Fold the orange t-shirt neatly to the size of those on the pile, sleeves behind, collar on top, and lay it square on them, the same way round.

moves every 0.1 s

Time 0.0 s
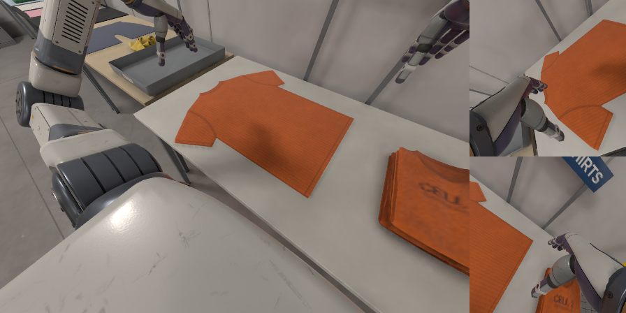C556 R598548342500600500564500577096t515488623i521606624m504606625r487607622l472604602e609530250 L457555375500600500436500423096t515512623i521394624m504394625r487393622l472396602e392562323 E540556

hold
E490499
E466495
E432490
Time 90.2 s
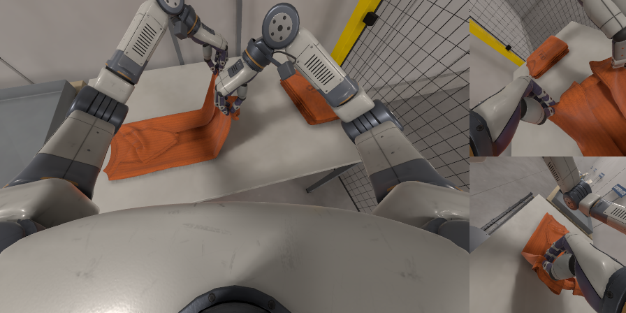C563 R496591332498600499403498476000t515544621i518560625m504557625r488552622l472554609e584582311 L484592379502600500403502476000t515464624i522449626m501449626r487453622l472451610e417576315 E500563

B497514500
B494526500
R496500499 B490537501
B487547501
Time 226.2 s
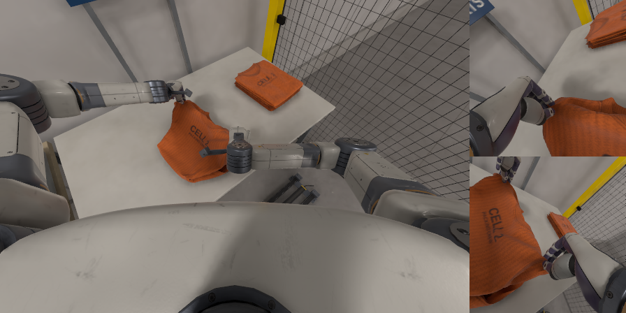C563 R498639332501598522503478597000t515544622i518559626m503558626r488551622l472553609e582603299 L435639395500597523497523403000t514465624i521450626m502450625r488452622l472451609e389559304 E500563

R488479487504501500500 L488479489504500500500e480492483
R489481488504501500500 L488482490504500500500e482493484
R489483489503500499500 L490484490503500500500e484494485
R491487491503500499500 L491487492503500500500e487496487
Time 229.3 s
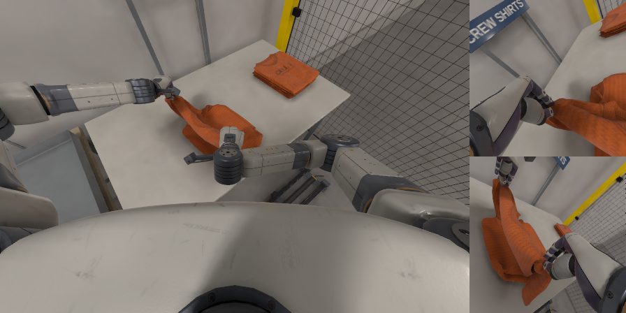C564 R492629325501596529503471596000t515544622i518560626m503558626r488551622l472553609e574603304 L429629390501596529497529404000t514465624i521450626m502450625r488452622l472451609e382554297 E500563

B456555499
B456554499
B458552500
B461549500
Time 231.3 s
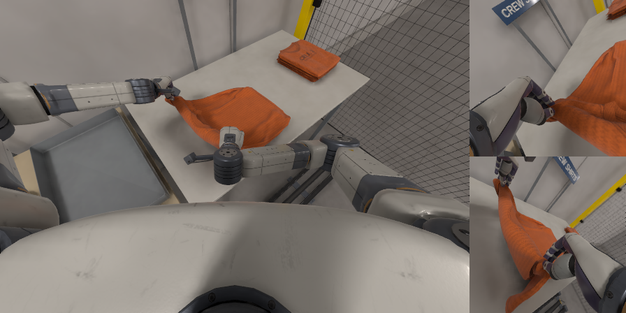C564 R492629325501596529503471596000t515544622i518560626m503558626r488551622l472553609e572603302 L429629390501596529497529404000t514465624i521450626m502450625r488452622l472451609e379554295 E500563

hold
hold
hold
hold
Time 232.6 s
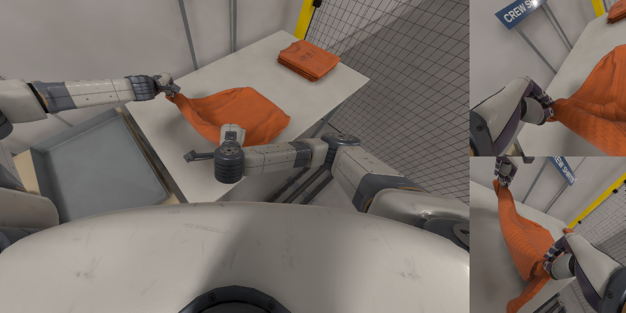C563 R493624326501595531504469595000t515544622i518560626m503558626r488551622l472553609e572602303 L431625391501595531496531405000t514465624i521450626m502450625r488452622l472451609e379553295 E500563

R504480502503501500500 L507480506503502499500
R503479503503501500500e495520485 L508478507503503499500
R504477503503501499500e489540468 L509477507503503500500
R507477503504502499500e485542464 L509475507504503500500
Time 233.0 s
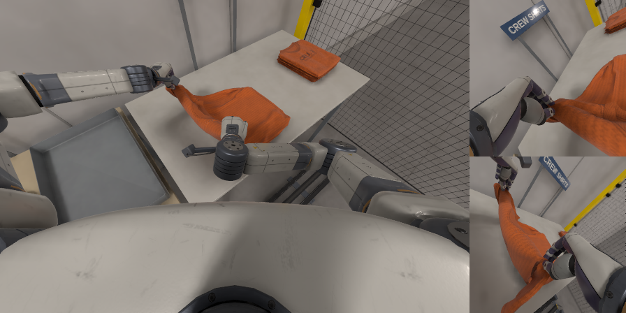C564 R495616327502594534505466594000t514545621i518559626m503558626r488551622l472553609e570608298 L434616394503594535492535407000t514465624i521450626m502450626r488452622l472451609e379550295 E500563

R508474504505502499500e484530471 L510473508504503499500
R507474504505502500500e483522477 L510473509504503499500
R507473505505502500500e482516483 L511471510504503500500
R508472505505502499500e481512488 L511472509504503500500
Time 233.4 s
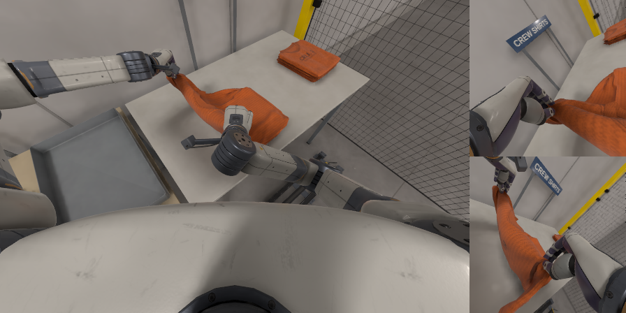C563 R498605329503592540507460591000t514545621i518559626m503557626r488551622l472553609e563618288 L438605398505592540489540409000t514465624i521449626m502450626r488452622l472451609e380546297 E500563

R508470505505502499500e480508492 L512469510505504499500
R508469505505502500500e480505495 L512468510505504499500t505463482
R509469506505502500500e481502498 L512468510505504499500
R510468507506502499500e482499501 L513467511505504499500
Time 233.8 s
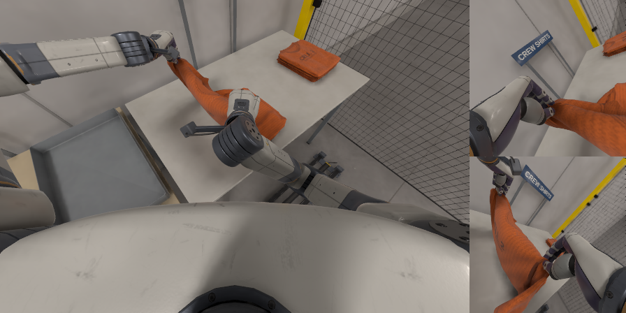C563 R501592332505589546509454588000t514545621i518559626m503558626r488551622l472553609e554620286 L443592402509589546485546413000t514465624i522449626m502450626r488452622l472451609e382542298 E500563

R511467507506502499500e483497504 L513467511505504499500
R511466508506501500500e484494507 L513466511506504500500
R513466508506501500500e487491511 L514466511506502499500
R513467509506501499500e492489514 L514466512506501499500
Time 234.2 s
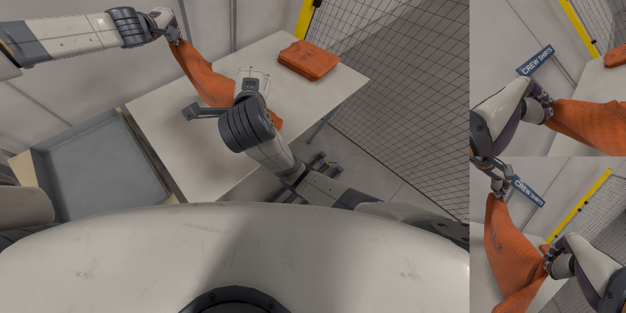C563 R506579335506585553511447584000t514545621i518559626m503558626r488551622l472553609e548618289 L449579407512585552481553417000t515464624i522449626m502450626r488452622l472451609e385537300 E500563

R514466509506500499500e495486516 L514466512506500499500
R515465510506500499500 L514465512506500499500
R515466510506500499500 L514467511506500499500e512488507
R515467511506500499500 L515466512506500499500
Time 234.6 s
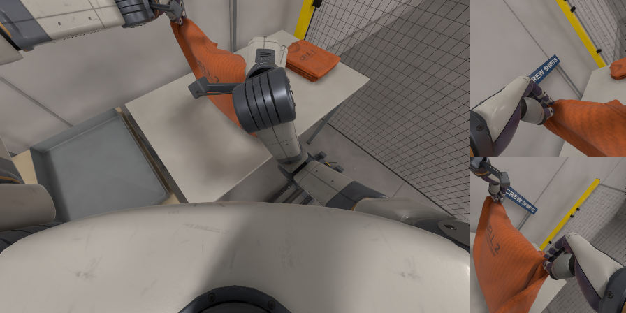C563 R512565340508580559510440580000t514545621i518559626m503558626r488551622l472553609e547612296 L454565412513580558482560422000t515464624i522449626m502450626r488452622l472451609e389533302 E500563

R515467511506500499500e506480520 L515466511506500498500
R516467511506500500500e510478520 L514466511506500498500
R516466511506500500500e510478519 L514467511506500499500
R516467511506500499500e513477519 L514468512506500499500
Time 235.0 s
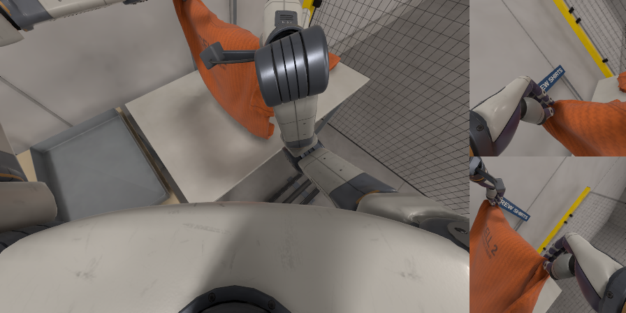C563 R518551344508575565509434575000t514545621i518559626m503558626r488551622l472553609e550603304 L460551417515575564483566427000t515464624i522449626m502450626r488452622l472451609e395529305 E500563

R515469510506500499500e513478517 L514468511506500499500
R515469510506501499500e511479515 L514468511506500499500
R514469510505500500500 L513470510505500499500
R514470510505500500500 L513471510504500499500
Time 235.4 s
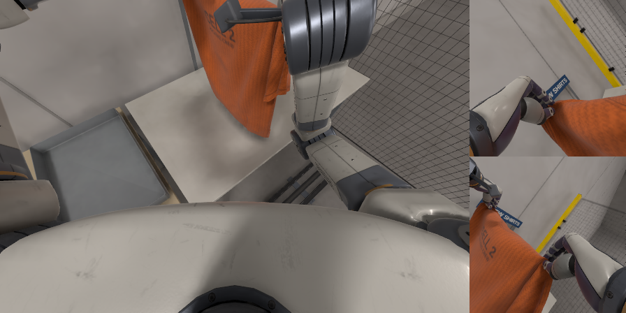C564 R524538349509570571509429570000t514545621i518559626m503558626r488551622l472553609e553595310 L466538422516570570484572432000t515464624i522449626m502450626r488452622l472451609e401525308 E500563

R513471510505500500500 L512471510504500499500
R513472509505500499500 L512471509505500499500
R512473509504500499500 L512473509504500499500
R512475508504500499500 L512474509504500499500e518489504
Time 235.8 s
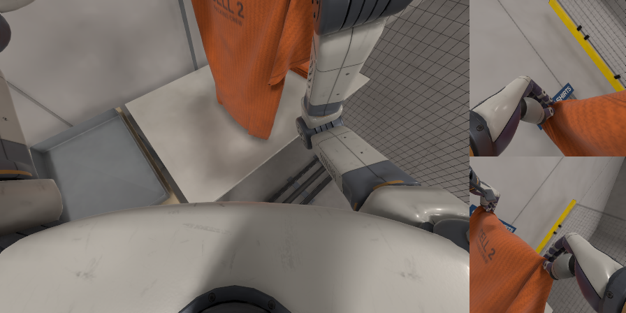C563 R530527353509566575508425565000t514545621i518559626m503558626r488551622l472553609e555588314 L471527426517566573485575436000t515464624i522449626m502450626r488452622l472451609e407522310 E500563

R511475508504500500500 L511474508504499499500
R510476507504500500500e513481507 L510476507504499499500
R509477507503500500500e521478508 L510478507503500499500
R510479507503500500500e526478506 L509479507503500500500
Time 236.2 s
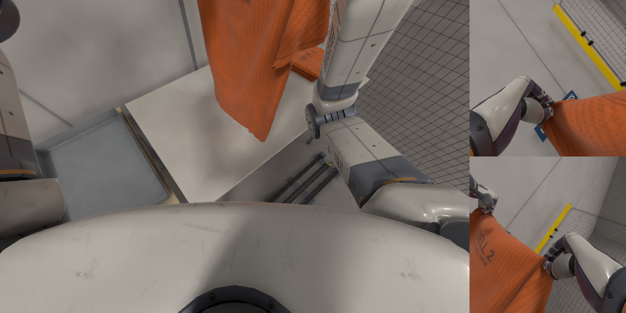C563 R534517356510562578508422562000t514545621i518559626m503558626r488551622l472553609e560580317 L476517429518562576486578439000t515464624i522449626m502450626r488452622l472451609e415518312 E500563

R509481506503500500500e525478504 L508481507503500500500
R508482506503500500500e524480503 L508481506503500499500
R507484505503500500500e521481501 L507484505503500499500
R506486504e514486501 L506485505
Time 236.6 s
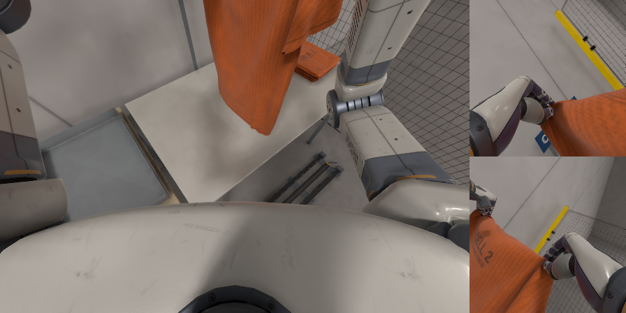C564 R537509359510559580508419559000t514545621i518559626m503558626r488551622l472553609e570572318 L479509432518559579487581442000t515464624i522449626m502450626r488452622l472451609e420516313 E500563

R504490502502500500500 L503490503
L501496501501500500500
hold
R499500500
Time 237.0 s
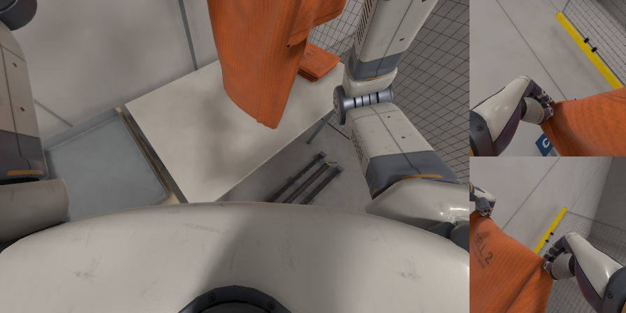C563 R538507360510558581508419558000t514545621i518559626m503558626r488551622l472553609e571570318 L480507433518558579487581443000t515464624i522449626m502450626r488452622l472451609e423515313 E500563

hold
hold
hold
hold
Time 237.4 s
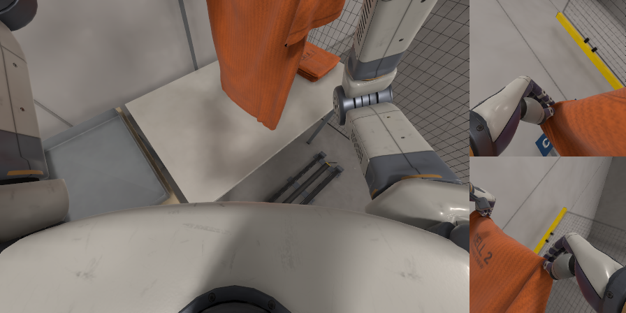C563 R538507360510558581508419557000t514545621i518559626m503558626r488551622l472553609e571570318 L480507433518558579487581443000t515464624i522449626m502450626r488452622l472451609e423515313 E500563

hold
hold
hold
L500500500
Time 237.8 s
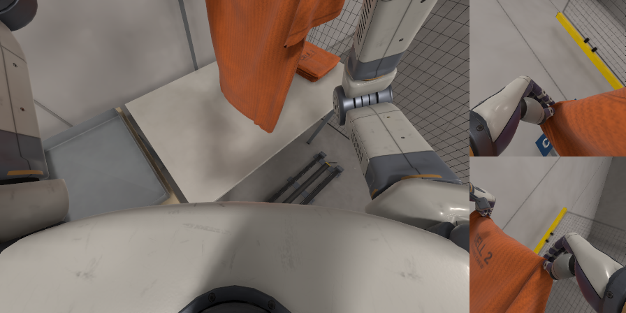C564 R538507360510558581508419557000t514545621i518559626m503558626r488551622l472553609e571570318 L480507433518558579487581443000t515464624i522449626m502450626r488452622l472451609e423515313 E500563

hold
hold
hold
hold
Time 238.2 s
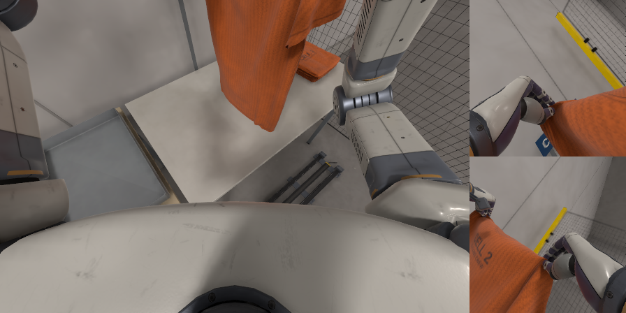C563 R538507360510558581508419557000t514545621i518559626m503558626r488551622l472553609e571570318 L480507433518558579487581443000t515464624i522449626m502450626r488452622l472451609e423515313 E500563

hold
hold
hold
hold
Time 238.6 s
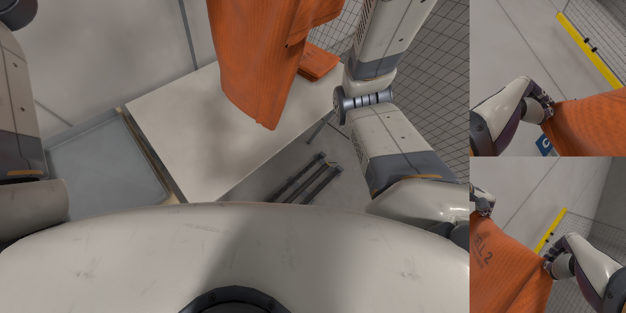C563 R538507360510558581508419557000t514545621i518559626m503558626r488551622l472553609e571570318 L480507433518558579487581443000t515464624i522449626m502450626r488452622l472451609e423515313 E500563

hold
hold
hold
hold
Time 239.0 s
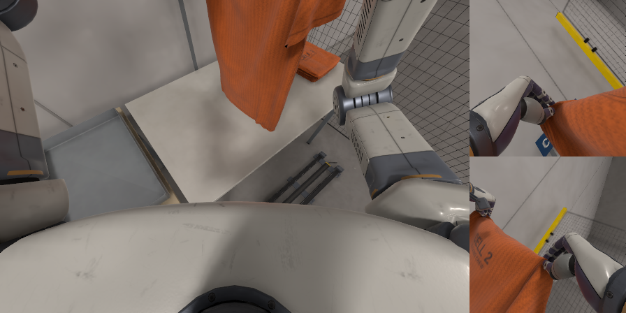C563 R538507360510558581508419557000t514545621i518559626m503558626r488551622l472553609e571570318 L480507433518558579487581443000t515464624i522449626m502450626r488452622l472451609e423515313 E500563

hold
hold
hold
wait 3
B501500500
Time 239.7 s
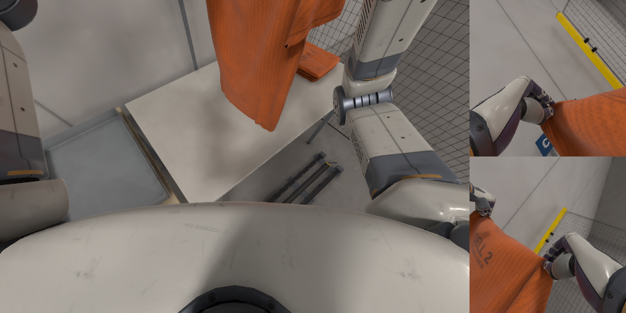C563 R538507360510558581508419557000t514545621i518559626m503558626r488551622l472553609e571570318 L480507433518558579487581443000t515464624i522449626m502450626r488452622l472451609e423515313 E500563

B504495500
B510487500
B518478500
B525469500
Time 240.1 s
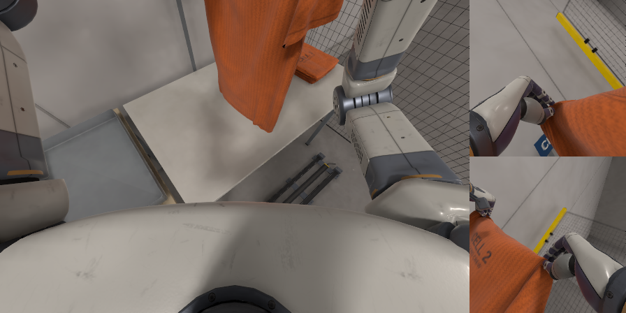C563 R538506360510558581507418557000t514545621i518559626m503558626r488551622l472553609e573570320 L480506433519558580487582444000t515464624i522449626m502450626r488452622l472451609e424515314 E500563

B531461500
B536455500
B540451500
B542448500
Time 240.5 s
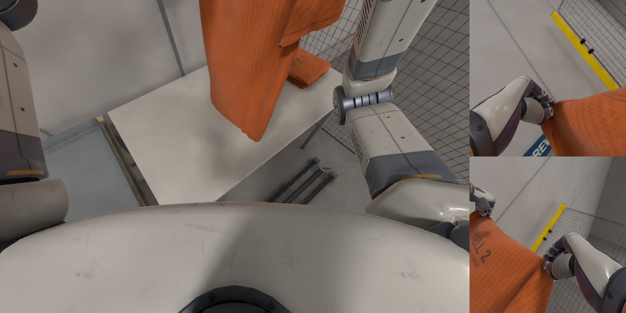C563 R538507360510558581508419557000t514545621i518559626m503558626r488551622l472553609e571570319 L480507433518558579487581443000t515464624i522449626m502450626r488452622l472451609e423515313 E500563

B542447500
B541449499
B540451499
B536456500
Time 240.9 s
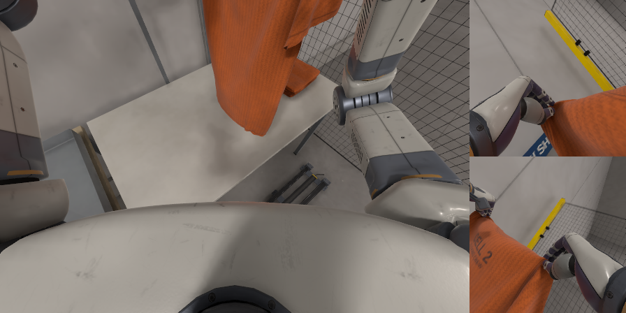C564 R538507360510558581508419558000t514545621i518559626m503558626r488551622l472553609e571570318 L480507433518558579487581443000t515464624i522449626m502450626r488452622l472451609e422515313 E500563

B530462500
B525469500
B519477500
B511486500
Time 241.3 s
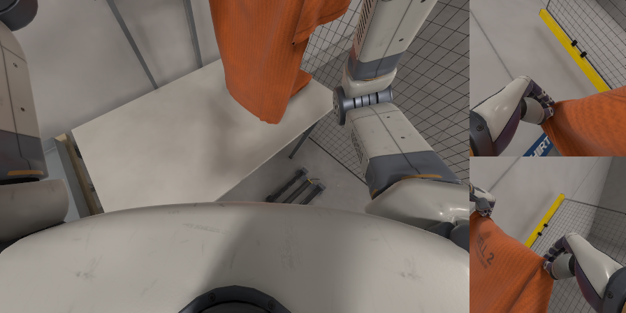C564 R538507360510558581508419558000t514545621i518559626m503558626r488551622l472553609e571570318 L480507433518558579487581443000t515464624i522449626m502450626r488452622l472451609e422515312 E500563

hold
hold
R496498496500500499500
hold
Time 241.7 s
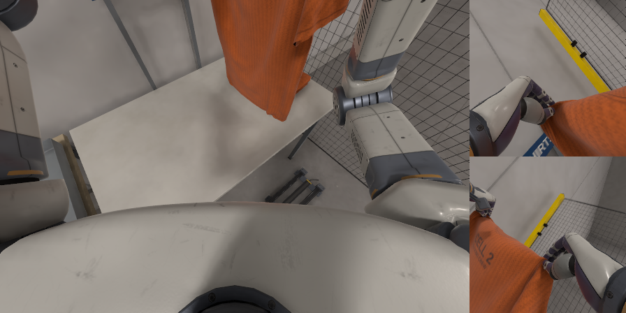C563 R538507360510558581507419558000t514545621i518559626m503558626r488551622l472553609e572570319 L480507433518558579487581443000t515464624i522449626m502450626r488452622l472451609e423515313 E500563

hold
R503501502
hold
hold
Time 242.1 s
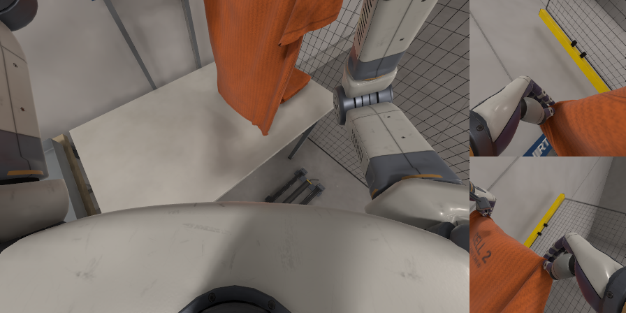C564 R538507360510558581507419558000t514545621i518559626m503558626r488551622l472553609e571570318 L480507433518558579487581443000t515464624i522449626m502450626r488452622l472451609e422515313 E500563

hold
hold
hold
hold
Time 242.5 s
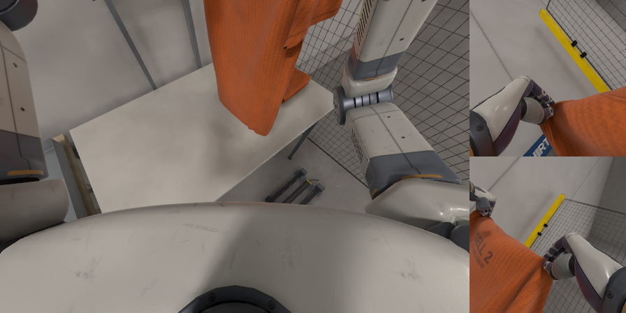C563 R538507360510558581507419558000t514545621i518559626m503558626r488551622l472553609e572570319 L480507433518558579487581443000t515464624i522449626m502450626r488452622l472451609e423515313 E500563

hold
hold
hold
hold
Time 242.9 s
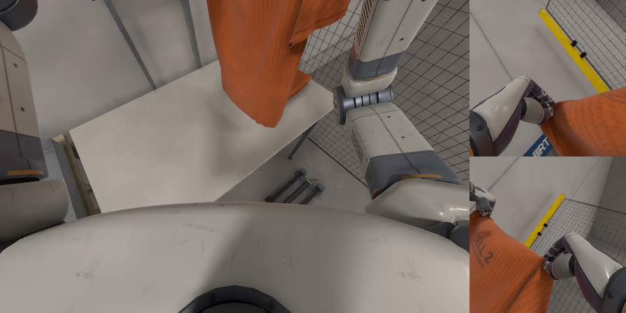C563 R538507360510558581507419558000t514545621i518559626m503558626r488551622l472553609e571570318 L480507433518558579487581443000t515464624i522449626m502450626r488452622l472451609e423515313 E500563

hold
hold
hold
hold
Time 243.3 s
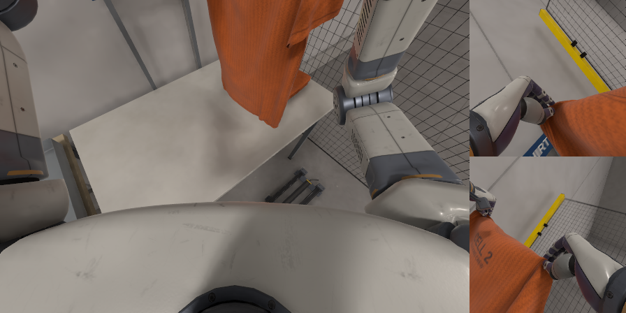C564 R538507360510558581507419558000t514545621i518559626m503558626r488551622l472553609e571570318 L480507433518558579487581443000t515464624i522449626m502450626r488452622l472451609e423515313 E500563

hold
hold
hold
hold
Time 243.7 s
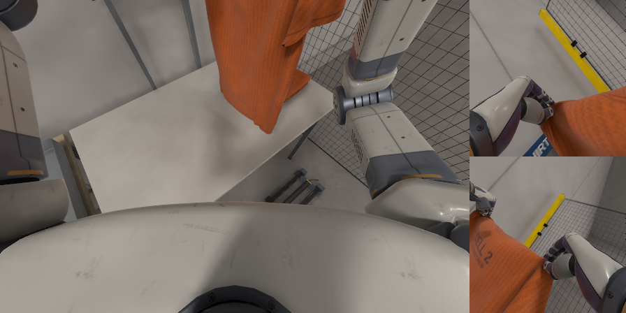C563 R538507360510558581507419558000t514545621i518559626m503558626r488551622l472553609e571570319 L480507433518558579487581443000t515464624i522449626m502450626r488452622l472451609e423515313 E500563

hold
hold
hold
hold
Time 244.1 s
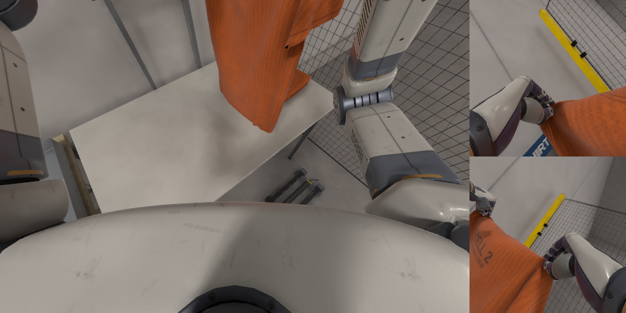C563 R538507360510558581507419558000t514545621i518559626m503558626r488551622l472553609e571570318 L480507433518558579487581443000t515464624i522449626m502450626r488452622l472451609e423515313 E500563

hold
hold
hold
hold
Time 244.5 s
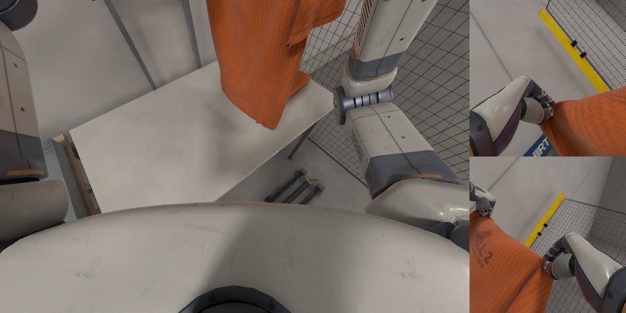C563 R538507360510558581507419558000t514545621i518559626m503558626r488551622l472553609e571570318 L480507433518558579487581443000t515464624i522449626m502450626r488452622l472451609e423515313 E500563

hold
hold
hold
hold
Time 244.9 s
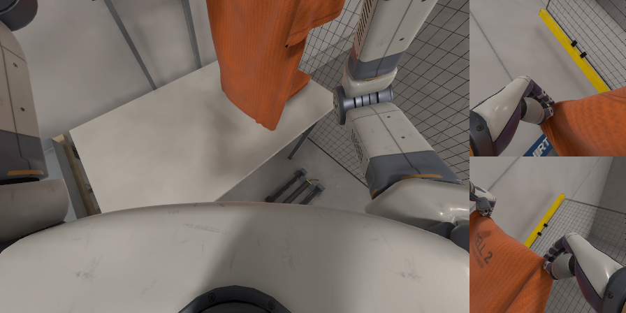C563 R538507360510558581507419558000t514545621i518559626m503558626r488551622l472553609e571570318 L480507433518558579487581443000t515464624i522449626m502450626r488452622l472451609e423515313 E500563

hold
hold
hold
hold
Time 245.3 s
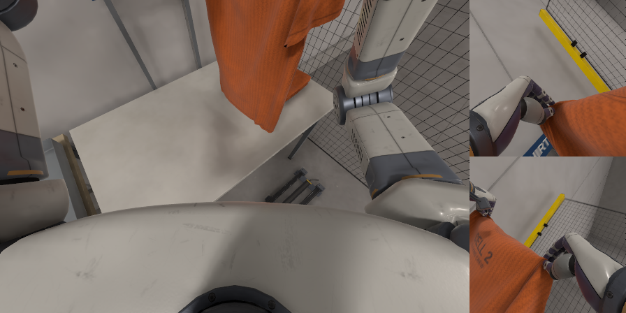C563 R538507360510558581507419558000t514545621i518559626m503558626r488551622l472553609e571570318 L480507433518558579487581443000t515464624i522449626m502450626r488452622l472451609e423515313 E500563

hold
hold
hold
hold
